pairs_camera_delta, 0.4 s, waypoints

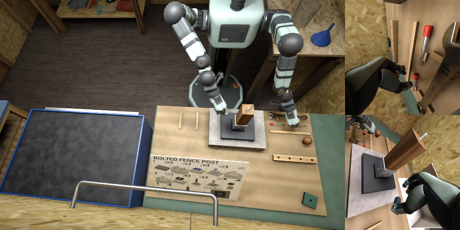R 230 -27 978, 9 38 92, 56 75 -36, 20, tips 14 17 90, 14 62 92, 5 36 62, -8 34 56. L 677 48 1093, 70 33 64, 10 -93 37, 12, tips 12 -22 105, 13 -57 105, 5 -37 62, -8 -34 55. Base. Camera 1136, -9 -38 -92

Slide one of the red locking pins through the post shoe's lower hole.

R: position x=+0 y=+0 z=+0 grip=-1 thumb thumb_x=+0 thumb_y=+0 thumb_z=+0 index index_x=+0 index_y=+0 index_z=+0 middle middle_x=+0 middle_y=+0 middle_z=+0 ring ring_x=+0 ring_y=+0 ring_z=-1 | L: position x=+9 y=+10 z=+27 rotation rx=-0.4 ry=-0.7 rz=-0.6 grip=+1 thumb thumb_x=+0 thumb_y=+0 thumb_z=+0 index index_x=+0 index_y=+0 index_z=+0 middle middle_x=+0 middle_y=+0 middle_z=+0 ring ring_x=+0 ring_y=+0 ring_z=+0 | base forward=+0 left=+0 turn_left=+0.0
